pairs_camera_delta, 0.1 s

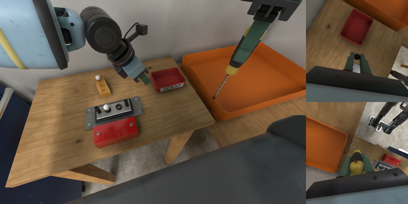R 182 -102 247, 2 60 80, -60 65 -48, 31. L -29 -82 438, 39 32 86, 54 68 -50, 17. Base. Camera 399, 0 -59 -81

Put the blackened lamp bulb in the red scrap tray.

R: position x=+0 y=+0 z=+0 rotation rx=+0.0 ry=+0.0 rz=+0.0 grip=-31 | L: position x=+43 y=-24 z=+20 rotation rx=+0.0 ry=-4.1 rz=-5.7 grip=-17 | base forward=+0 left=+0 turn_left=+0.0
